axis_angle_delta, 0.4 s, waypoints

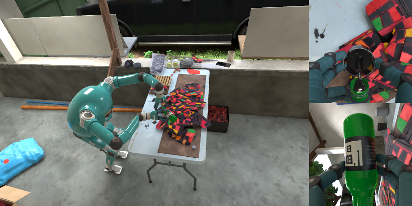R 700 -29 181, 96 27 -1, -1 1 -100, 47, tips 0 -32 145, 12 33 146, -12 31 146. L 622 58 147, 1 0 -100, 76 65 1, 48, tips 0 32 145, 12 -33 146, -12 -34 146. Base. Camera 974 -1140 1312, -24 71 -66, 97 23 -11

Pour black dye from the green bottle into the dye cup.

right position: -0.1 0.0 -0.4; rotation: 0.69 0.72 0.00 2.5; gripper: 3.2; thumb: 0.0 3.1 -1.2; index: 0.0 -2.8 -0.8; middle: 0.0 -2.5 -0.7
left position: 0.0 0.0 0.0; gripper: 3.4; thumb: 0.0 -0.8 -0.2; index: 0.0 0.6 -0.1; middle: 0.0 0.6 -0.1
base: 0.0 0.0 0.0
